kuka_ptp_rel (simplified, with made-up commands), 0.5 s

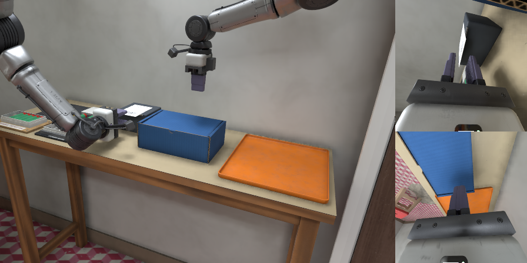R joints 64 14 -106 92 63 -70 -4, 419 -1 1014, 0 0 -100, 100 0 0, 0. L joints 9 34 -85 74 -85 -78 49, 339 237 896, 100 0 0, 0 0 -100, 24. Torso joints 622. Base. Camera -431 -326 1228, 87 33 -37, 37 -93 5

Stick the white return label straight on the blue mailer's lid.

R: PTP_REL {A1 -0.02, A2 0.01, A3 -0.02, A4 0.06, A5 -0.02, A6 0.00, A7 0.05}
R: GRIP(0.2)
L: PTP_REL {A1 2.24, A2 -1.02, A3 1.01, A4 -2.20, A5 0.85, A6 2.78, A7 0.74}
